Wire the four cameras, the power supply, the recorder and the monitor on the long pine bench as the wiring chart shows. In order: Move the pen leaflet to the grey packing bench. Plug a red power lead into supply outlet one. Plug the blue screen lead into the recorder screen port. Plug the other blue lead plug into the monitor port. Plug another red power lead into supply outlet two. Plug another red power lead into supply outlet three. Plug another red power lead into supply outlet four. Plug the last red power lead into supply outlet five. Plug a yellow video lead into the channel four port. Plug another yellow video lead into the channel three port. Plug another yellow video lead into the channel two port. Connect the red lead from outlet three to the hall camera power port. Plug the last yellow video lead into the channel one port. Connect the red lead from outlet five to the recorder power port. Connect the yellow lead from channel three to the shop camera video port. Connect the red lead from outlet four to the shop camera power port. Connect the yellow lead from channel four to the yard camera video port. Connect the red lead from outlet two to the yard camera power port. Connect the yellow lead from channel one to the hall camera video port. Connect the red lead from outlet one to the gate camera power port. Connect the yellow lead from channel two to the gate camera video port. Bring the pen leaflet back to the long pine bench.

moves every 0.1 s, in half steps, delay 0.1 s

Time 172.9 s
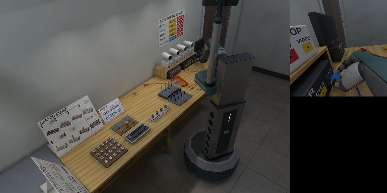C536 R628802831445558560573499568007t515531624i516560625m506545563e637705724

R497498505500500502500i502487496
R495496505495498497500t504513497
R495498507495498497500
R497502507
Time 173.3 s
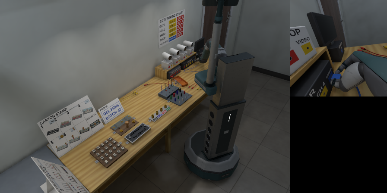C536 R628802831444558559573500568007t516531624i515561625m506545563e637705724

Ri502487496
R495500505
hold
hold
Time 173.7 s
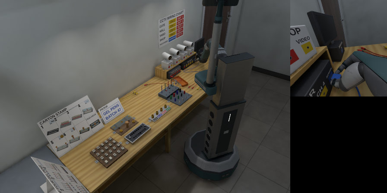C536 R627802831445559559573500568007t516531624i515561626m506545563e637705724

R497500507
hold
hold
Rt504515495i503485494
R497502507t504523491i504477490
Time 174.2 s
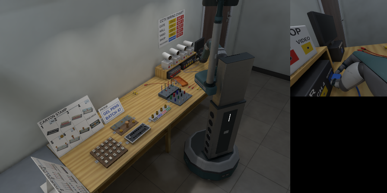C536 R627802831445559559573500568007t515531624i515561626m506545563e637705724

Rt505525491i505476490
R497502507t505525491i504476490
R496502509
hold
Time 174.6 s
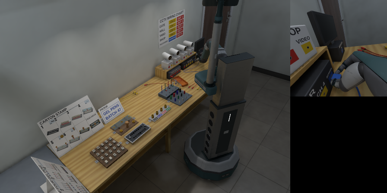C536 R627802831445559559573500568006t515531624i516560625m506545563e637705724

R494500510
R492500510
hold
R492500512
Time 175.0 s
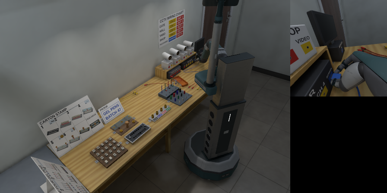C536 R627802831444559559573501568006t515532624i518560625m506545563e637706724

hold
Rt503524491i502475489
R492500512502498498500
hold
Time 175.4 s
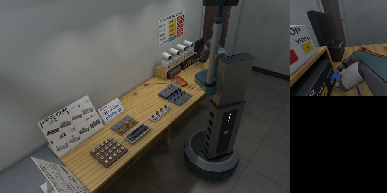C536 R627802831444559559573501568006t514532624i518560625m506545563e637706724

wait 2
Rt505529488i504470485
R494502510500500502500t505531487i504469484
R492502512
R492502512497502505500
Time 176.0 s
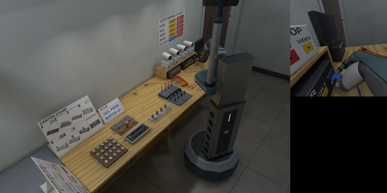C536 R627802831444559559573501568006t513532624i516560625m506545563e637706724

R490502512495502507500
R490502512497502505500
R490502512499502504500
R490502512
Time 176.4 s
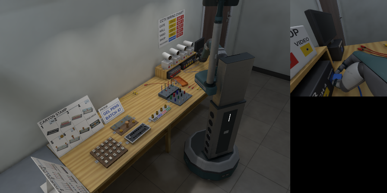C536 R627802832443559558574506567005t511533623i516560625m506545563e637705724

R490502512498500502500
hold
hold
hold
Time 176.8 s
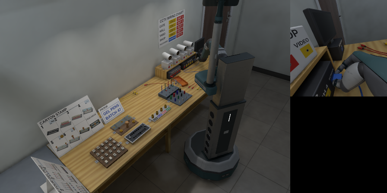C536 R626802832443558558575508566005t510533623i516560625m506545563e636705724

hold
R495502507503498495500t508526490i505472487
R497502505507496492500t507524491i504475489
R498502502508496492500t507522492i504477490
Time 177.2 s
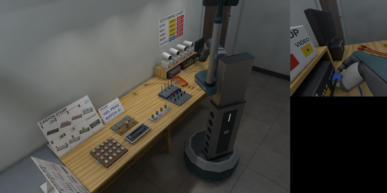C536 R626802832443559558574506567005t510532623i516560625m506545563e636705724

R498502500507496492500t506520493i504478491
R500502500t505519494i504479492
R500502500i504479492
R500502500t504518494i504480492
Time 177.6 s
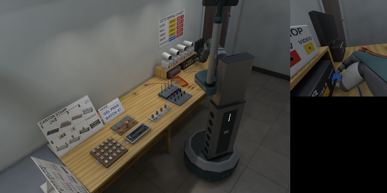C536 R627802832444559558573501569006t512532623i516561626m506545563e636705724

Rt503517494i502480492
hold
hold
Rt501509498i502490497
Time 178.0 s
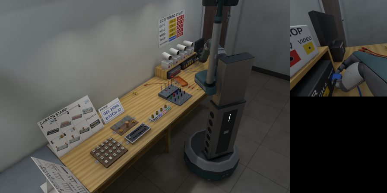C536 R627802832444559559573501569006t512532623i516561625m506545563e637706724

Rt501500500i502500500
Rt501498500i502502500
Rt501496500i501504500
Rt501494500i500507500m500499503
Rt502494501i499506500m500499506
